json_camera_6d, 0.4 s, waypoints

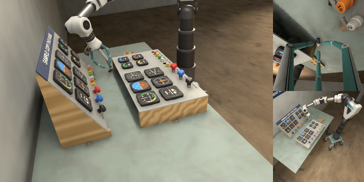R -174 -160 1312, 38 61 69, -57 -43 70, 40, tips 0 -26 200, 23 13 199, -23 13 200. Base. Camera 1392, -8 -85 -53
{"arm": {"position": [-0.174, -0.160, 1.312], "rotation": [-0.728, 0.660, -0.185, -0.571, -0.435, 0.696], "gripper": 0.040, "thumb": [0.000, -0.026, 0.200], "index": [0.023, 0.013, 0.199], "middle": [-0.023, 0.013, 0.200]}, "base": [0.000, 0.000, 0.000]}

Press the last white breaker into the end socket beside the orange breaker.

{"arm": {"position": [-0.162, -0.139, 1.334], "rotation": [-0.725, 0.660, -0.195, -0.579, -0.432, 0.692], "gripper": 0.022, "thumb": [0.000, -0.017, 0.197], "index": [0.012, 0.007, 0.196], "middle": [-0.012, 0.007, 0.196]}, "base": [0.000, 0.001, 0.000]}
